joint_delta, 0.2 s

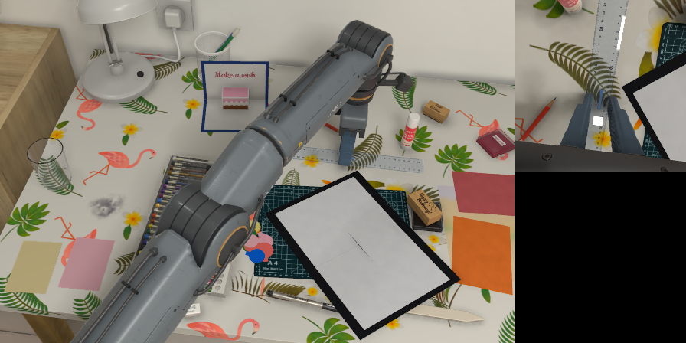R joints -7 63 25 0 92 60, 927 94 768, 0 0 -100, -80 -59 0, 24. Torso joints 347. Camera 244 -326 1649, 45 45 -77, 70 -71 0

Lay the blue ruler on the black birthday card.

R500500500500500500476
